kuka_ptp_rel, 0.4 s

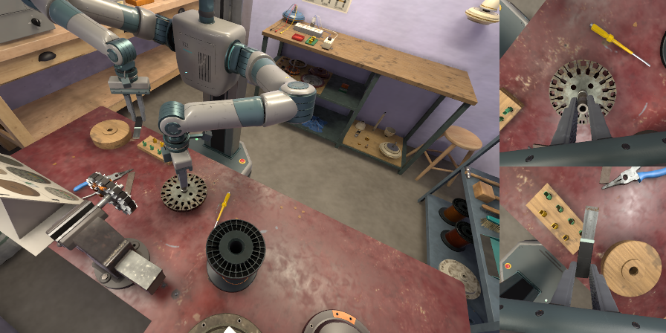R joints 115 24 -106 124 -76 72 -123, 459 -55 111, 4 2 -100, 62 -79 0, 25. L joints 109 47 -108 101 -78 84 -166, 612 287 103, 0 0 -100, 61 79 0, 18. Torso joints 541. Base. Camera 961 637 747, -62 -22 -75, -46 88 13

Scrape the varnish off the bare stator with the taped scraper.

R: PTP_REL {A1 -5.32, A2 -9.25, A3 1.36, A4 -14.82, A5 -0.50, A6 1.05, A7 -22.64}
R: GRIP(0.0)
L: PTP_REL {A1 -0.05, A2 -0.10, A3 -0.04, A4 -0.01, A5 0.02, A6 -0.02, A7 -0.13}
L: GRIP(0.0)
SET_torso({t1 1.0})
